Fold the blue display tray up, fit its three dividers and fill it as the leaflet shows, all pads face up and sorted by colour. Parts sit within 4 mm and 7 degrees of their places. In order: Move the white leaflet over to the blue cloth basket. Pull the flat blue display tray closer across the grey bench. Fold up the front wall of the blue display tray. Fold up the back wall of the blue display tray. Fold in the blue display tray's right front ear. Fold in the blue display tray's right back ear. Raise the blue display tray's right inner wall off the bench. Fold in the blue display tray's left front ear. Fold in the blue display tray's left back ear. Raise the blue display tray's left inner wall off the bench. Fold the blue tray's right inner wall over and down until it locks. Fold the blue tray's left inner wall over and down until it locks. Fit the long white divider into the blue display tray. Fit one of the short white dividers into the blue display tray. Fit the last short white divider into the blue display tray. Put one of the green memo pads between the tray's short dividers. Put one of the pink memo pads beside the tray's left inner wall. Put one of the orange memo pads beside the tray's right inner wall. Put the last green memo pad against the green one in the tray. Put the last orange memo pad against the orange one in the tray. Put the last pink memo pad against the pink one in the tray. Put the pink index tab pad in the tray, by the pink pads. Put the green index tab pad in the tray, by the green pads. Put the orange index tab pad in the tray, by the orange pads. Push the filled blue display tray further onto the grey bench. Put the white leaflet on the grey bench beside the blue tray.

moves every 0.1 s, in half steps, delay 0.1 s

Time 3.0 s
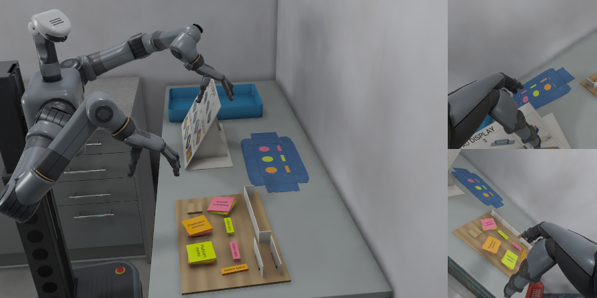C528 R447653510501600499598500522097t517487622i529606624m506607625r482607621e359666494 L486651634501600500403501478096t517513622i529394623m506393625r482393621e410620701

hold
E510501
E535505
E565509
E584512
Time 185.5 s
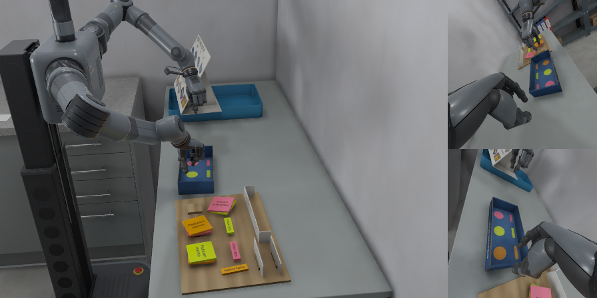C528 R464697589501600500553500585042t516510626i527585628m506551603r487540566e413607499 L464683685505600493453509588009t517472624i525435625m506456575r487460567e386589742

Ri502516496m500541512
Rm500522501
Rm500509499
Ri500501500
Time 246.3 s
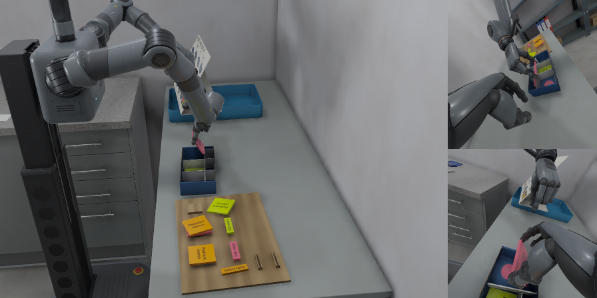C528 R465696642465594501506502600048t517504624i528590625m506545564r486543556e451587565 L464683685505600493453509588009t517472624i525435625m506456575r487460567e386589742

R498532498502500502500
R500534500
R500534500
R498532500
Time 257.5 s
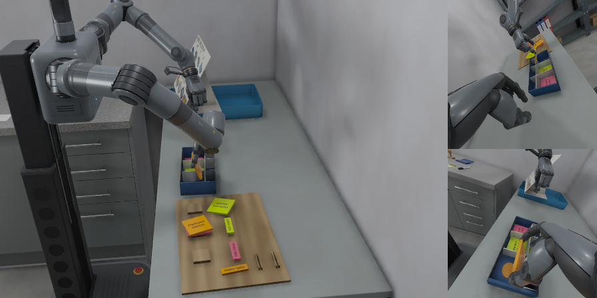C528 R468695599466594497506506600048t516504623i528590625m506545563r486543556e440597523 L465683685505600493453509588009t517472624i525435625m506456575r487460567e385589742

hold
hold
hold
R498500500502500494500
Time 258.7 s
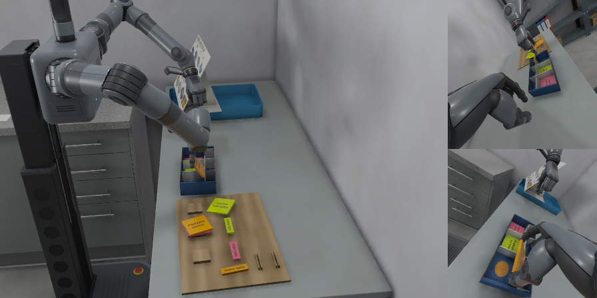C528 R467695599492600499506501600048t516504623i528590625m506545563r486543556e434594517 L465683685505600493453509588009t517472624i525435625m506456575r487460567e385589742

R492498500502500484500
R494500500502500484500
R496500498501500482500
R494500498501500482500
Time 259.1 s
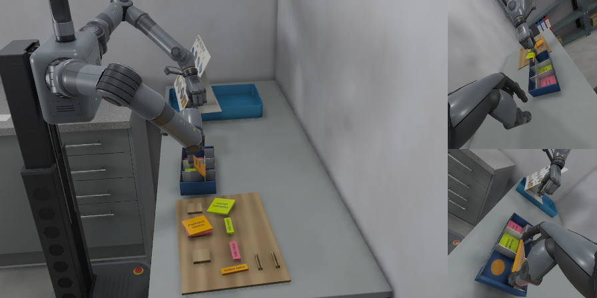C528 R466695599505600500506499600048t516504623i528590625m506545563r486543556e431594514 L464682685505600493453509588009t517472624i525435625m506456575r487460567e385589742

R494502500502498484500
R494508500502498484500
R496514498502500486500
R496524498
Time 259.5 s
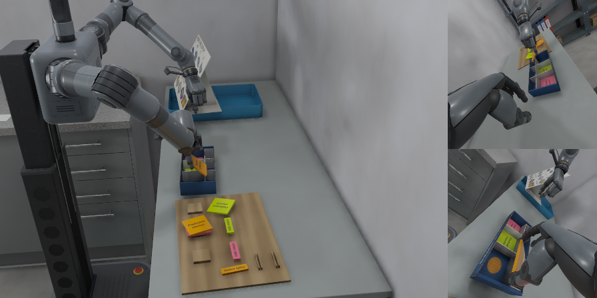C528 R465696599517599502505497600048t516504623i528590625m506545563r486543556e429595512 L464682685505600493453509588009t517472624i525435625m506456575r487460567e385589742

R500534500
R500540500
R500538500
R500530500
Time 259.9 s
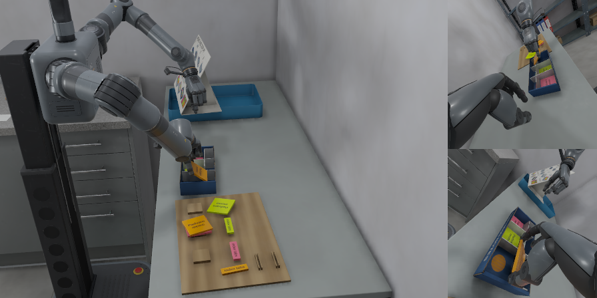C528 R465704599517599502505497600048t516504623i528590625m506545563r486543556e431601512 L465683685505600493453509588009t517472624i525435625m506456575r487460567e385589742

R502520500
R502514500
R502512500
R502508500
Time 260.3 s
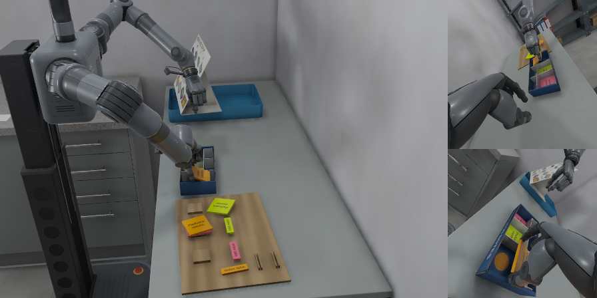C528 R466708599517599502505497600048t516504623i528590625m506545563r486543556e431605512 L464682685505600493453509588009t517472624i525435625m506456575r487460567e385589742

hold
hold
hold
R500502500
R500506500
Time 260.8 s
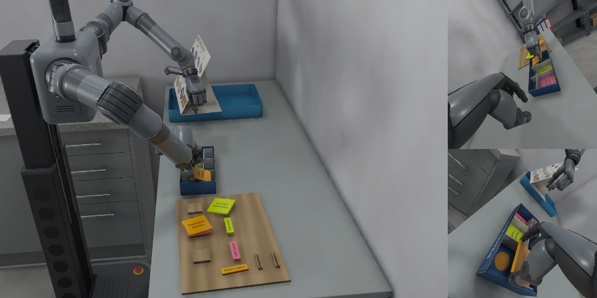C528 R466708599517598502505497600048t516504623i528590625m506545563r486543556e431605512 L464682685505600493453509588009t517472624i525435625m506456575r487460567e385589742

hold
hold
hold
R500498500
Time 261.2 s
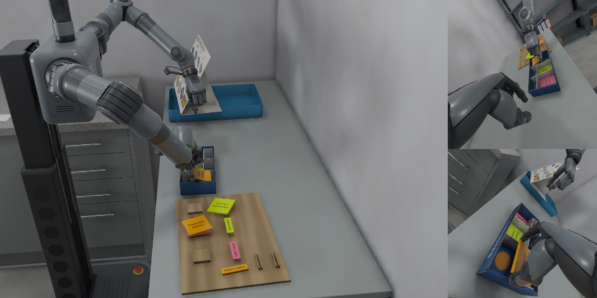C528 R466709599517598502505498600048t516503623i528590625m506545563r486543556e432605513 L464682685505600493453509588009t517472624i525435625m506456575r487460567e385589742

hold
R500500500
hold
R500500500
hold
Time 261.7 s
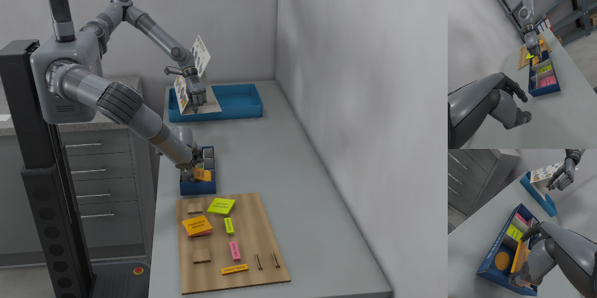C528 R466709599517598502505497600048t516503623i528590625m506545563r486543556e431605512 L465682685505600493453509588009t517472624i525435625m506456575r487460567e385589742

hold
Rt503513500
hold
Rt501507501i499494501
Rt499500500i500499500
Rt499499500i500501500
Rt500498500i500501500
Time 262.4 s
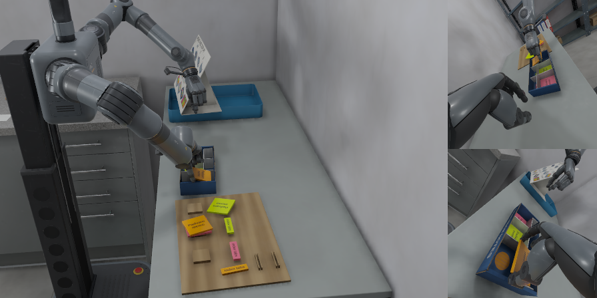C528 R466709599517599502505497600050t516502623i528591625m506545563r486543556e431605512 L465682685505600493453509588009t517472624i525435625m506456575r487460567e385589742

Rt500498500i500502500
Rt500497500i500503500
Rt501494500i501506500m500499504r500499504
Ri501504500m500499507r500499505
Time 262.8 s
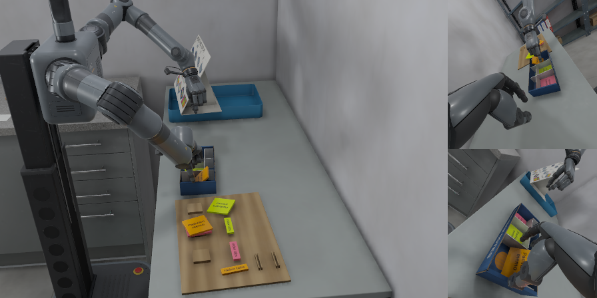C528 R466709599517599502505497600056t516498623i528595625m506544564r486543557e431605512 L464682685505600493453509588009t517472624i525435625m506456575r487460567e385589742

Rm500498507r500499505
Rm500500506r500499505
Rm500501505r500499505
Rr500499504
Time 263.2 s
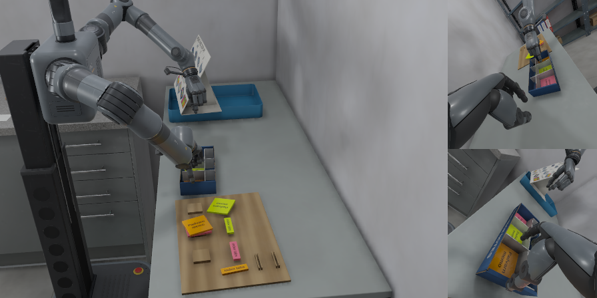C528 R466709599517599502505497600060t517495623i528597625m506543573r487541564e431605512 L465682685505600493453509588009t517472624i525435625m506456575r487460567e385589742

hold
Rm500500501r500500501
Rr500500501
R500496500t500498500i500502500
R500488500
R504476496500510498500
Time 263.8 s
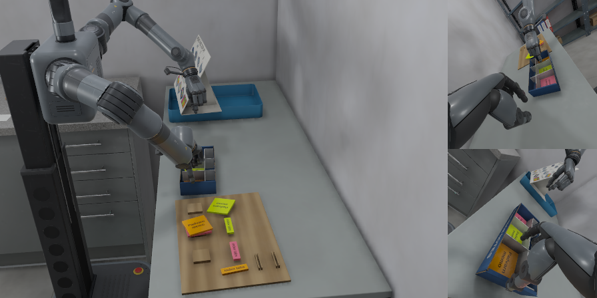C528 R466708599517599502505497600062t517494623i528599625m506544575r487540567e431604512 L465682685505600493453509588009t517472624i525435625m506456575r487460567e385589742

R512468488500526494500
R517470481500538492500
R521480479498546490500
R523488477498550490500
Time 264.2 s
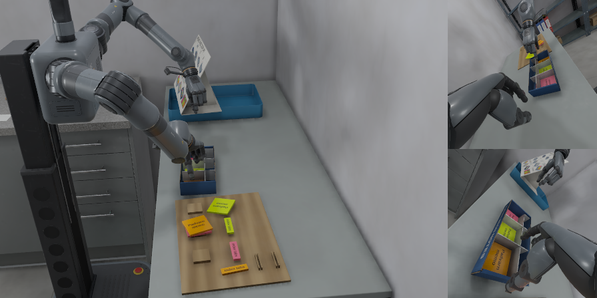C528 R469702596522598498526497596063t516493623i528599625m506544575r487540567e431594514 L464682685505600493453509588009t517472624i525435625m506456575r487460567e385589742

R525494475496552490500e511478518
R525498475496552490500e506500506
R523500473494552490500e506516502
R523500473494552490500e506528500
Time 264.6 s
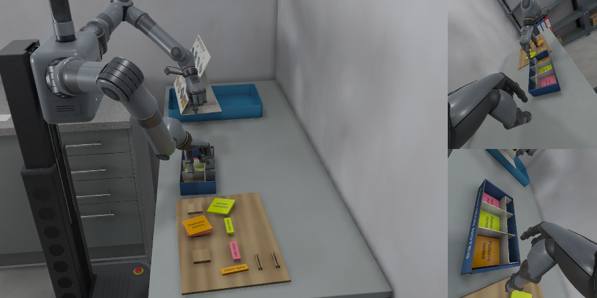C528 R475700590525596486561495579063t517493623i528599625m506544575r487540567e433592516 L465683685505600493453509588009t517472624i525435625m506456575r487460567e385589742

R523502475492550490500e508538500
R523502477490550490500e512544504
R525502477490552490500e514548506
R525502477492552492500e518542515
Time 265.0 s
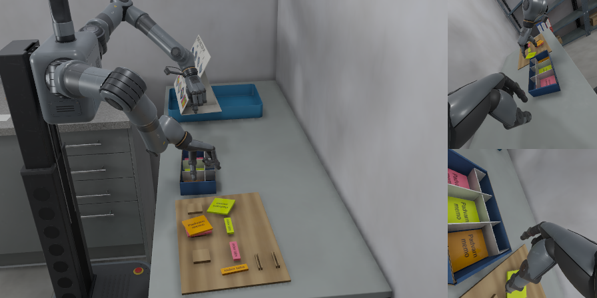C528 R480700584523593471586494550063t517493623i528599625m506544575r487540567e435601516 L464682685505600493453509588009t517472624i525435625m506456575r487460567e385589742

R527502477490552494500
R527502477490550494500
R527504477490550494500
R529508477488552496500
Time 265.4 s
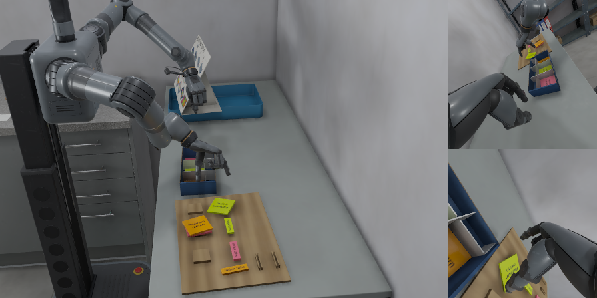C528 R486701578513590458599492513063t517493623i528599625m506544575r487540567e440607523 L465682685505600493453509588009t517472624i525435625m506456575r487460567e386589742

R527512477488552496500e529528547
R527518477490550498500e528526549
R529522477490550498500e524530549
R523522481490544500500e522524549
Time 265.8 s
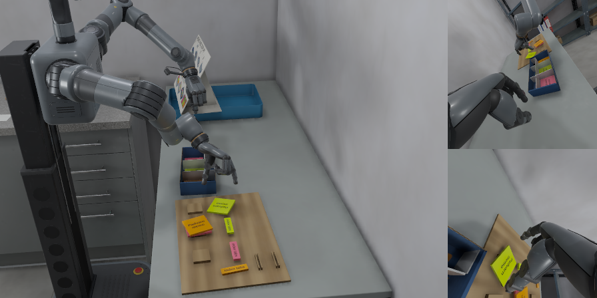C528 R492704572496586449596489475063t517493623i528599625m506544575r487540567e446613533 L465682685505600493453509588009t517472624i525435625m506456575r487460567e385589742

R516518486492530500500
R510510492496516500500
hold
R498500498500502500500
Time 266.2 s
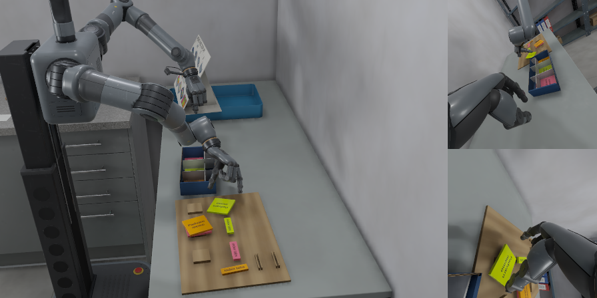C528 R495707569485583447590488457063t517493623i528599625m506544575r487540567e448616538 L465683685505600493453509588009t517472624i525435625m506456575r487460567e385589742

hold
R500500500
R500510500500500498500
R498528500502500494500
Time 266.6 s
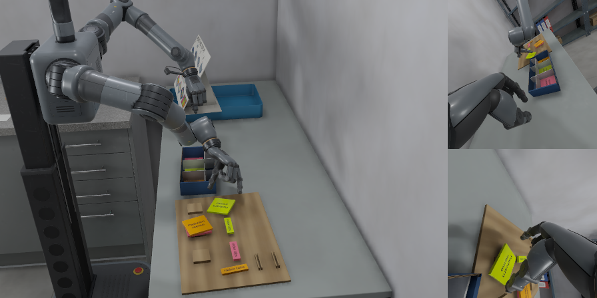C528 R494707569485583447589488457063t517493623i528599625m506544575r487540567e448616538 L464682685505600493453509588009t517472624i525435625m506456575r487460567e385589742

R496538500502500494500
R496536498
R498530500
R498524500500498498500
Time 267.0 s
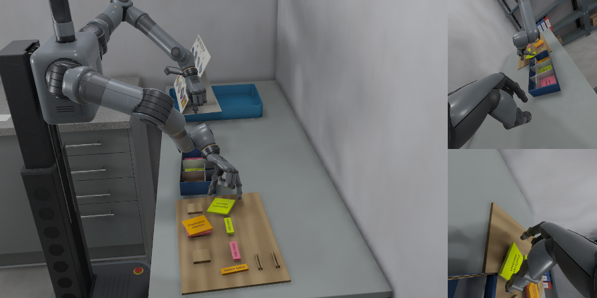C528 R494715569488584447589486456063t517493623i528599625m506544575r487540567e448621540 L464682685505600493453509588009t517472624i525435625m506456575r487460567e385589742

R500518500
R500512500
R498510500
R500508500e502500508
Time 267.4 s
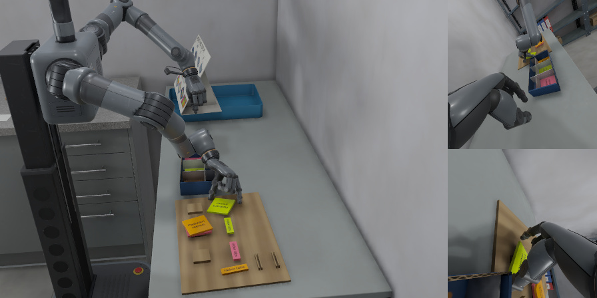C528 R494718569489584447589485457063t517493623i528599625m506544575r487540567e447624540 L465682685505600493453509588009t517472624i525435625m506456575r487460567e385589742

R500504500
hold
R498504498t502501501
hold
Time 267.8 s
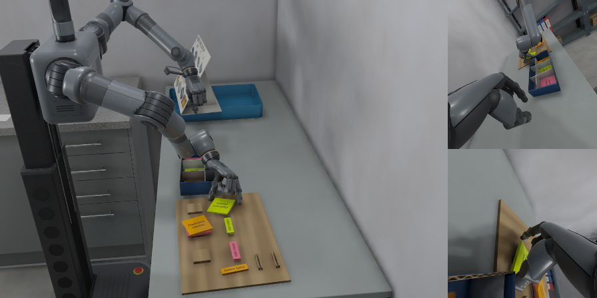C528 R494719569489584447589485457063t516492623i528599625m506544575r487540567e448623541 L464683685505600493453509588009t517472624i525435625m506456575r487460567e385589742

hold
Rt501506500i499495500
Rt501505500
Rt501505500i499495500
Rt502506501i500496500
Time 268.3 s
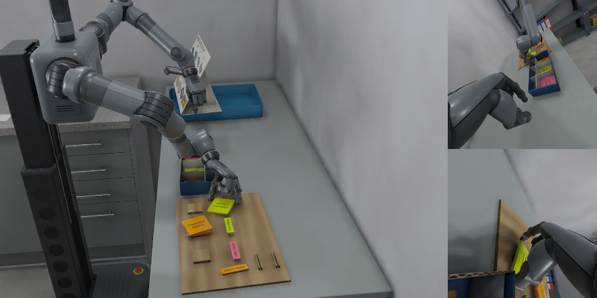C528 R493719569488584448589486457058t515495623i528594625m506544575r487540567e448623541 L464682685505600493453509588009t517472624i525435625m506456575r487460567e385589742

Rt502507501i500495500
Rt502507501
R502502498i500496500
Rt502506501i500495500
Rt502506500
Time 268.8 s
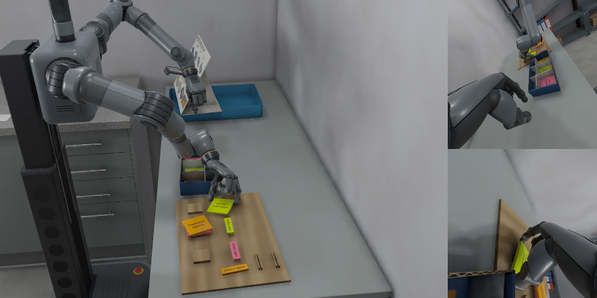C528 R494719569488584448589486457052t515498623i527588625m506544575r487540567e448623541 L464682685505600493453509588009t517472624i525435625m506456575r487460567e385589742

Rt502503501i500499500
Rt502509501i500494500m500500498r500500499
Rt502514502i499489500m500500497r500500497
Rt502516501i499487500
Rt503516501i499487500m500500497r500500497
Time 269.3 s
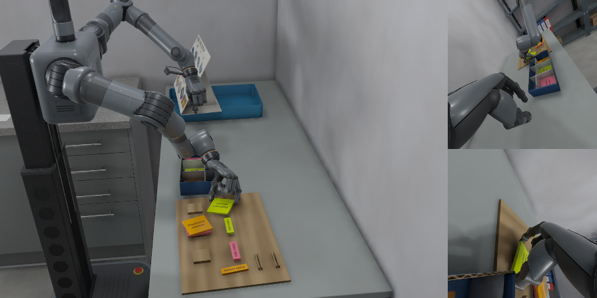C528 R494719569488584447589485457050t515500624i527587625m506544573r487540565e448623541 L464682685505600493453509588009t517472624i525435625m506456575r487460567e385589742

Rm500500497r500500497
Ri499487499m500500497r500500497
R500504498m500500497r500500497
hold
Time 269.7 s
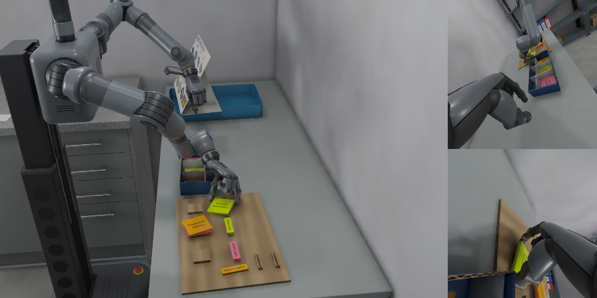C528 R494719569488584447589485457049t514500624i527586625m506544568r487540560e448623541 L464682685505600493453509588009t517472624i525435625m506456575r487460567e385589742

Rm500500497r500501497
R500502498
Rm500500497r500501498
hold
Rm500501498r500501499
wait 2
R500488500
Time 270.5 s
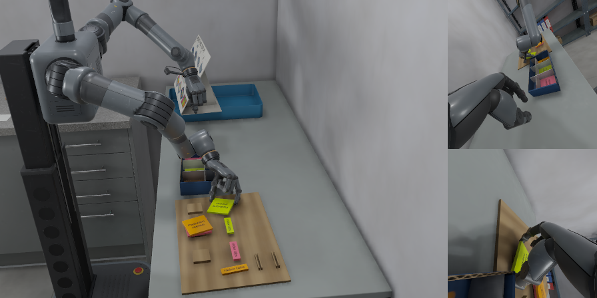C528 R494719569488584447589485457050t514500624i527586625m506545564r486542557e448623541 L464682685505600493453509588009t517472624i525435625m506456575r487460567e385589742

R498472500
R494450508504492500500
R486432516506482500500
R477434531510466500500e491444462
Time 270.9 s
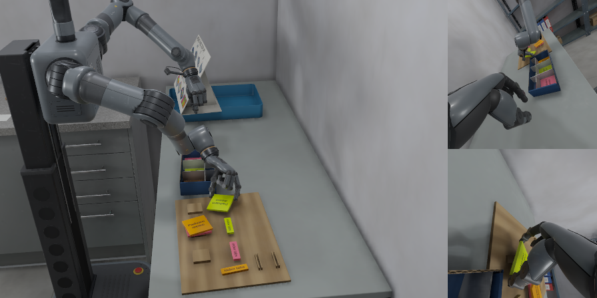C528 R493711571491585449591486461050t516500624i527587625m506545564r486542557e447616536 L465683685505600493453509588009t517472624i525435625m506456575r487460567e385589742

R469444541512454502500e487446462
R465458545514448504500e483456459
R467470545514448506500e479464463
R467484545514448508500e479472465
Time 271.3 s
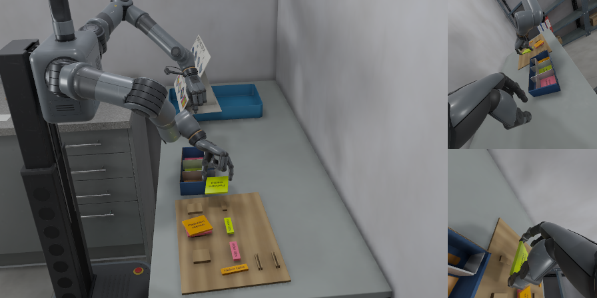C528 R487700580507590457599489493050t516500624i527587625m506545564r486542557e443606527 L464683685505600493453509588009t517472624i525435625m506456575r487460567e385589742

R467492545514448508500e479478469
R465498545514448508500e479482469
R467500545514448510500
R467500543512448512500
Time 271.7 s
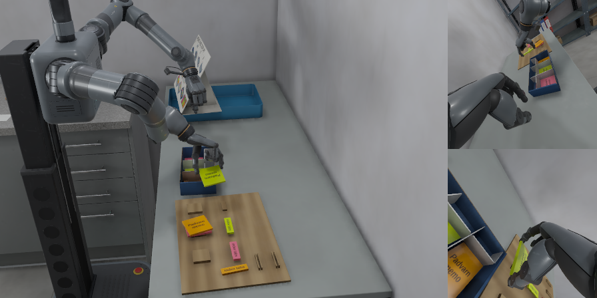C528 R480698591516594471595494532050t516500624i527587625m506545564r486542557e439602521 L465682685505600493453509588009t517472624i525435625m506456575r487460567e385589742

R469500543510448512500
R469500545510446514500
R471500545510446514500t501514501e494480496
R471500545508448514500e502480508
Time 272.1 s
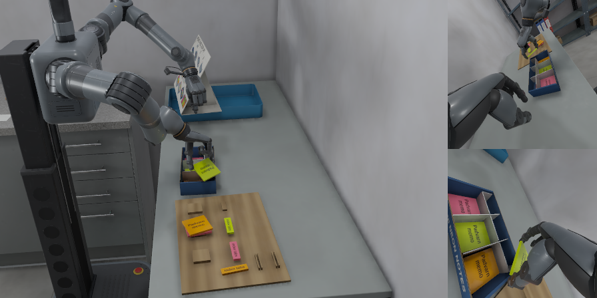C528 R472698601517597485575498566050t516500624i527587625m506545564r486542557e436599518 L464682685505600493453509588009t517472624i525435625m506456575r487460567e385589742

R471500547506448516500
R471498547504448516500
R473494547504448516500
R473490547503448518500
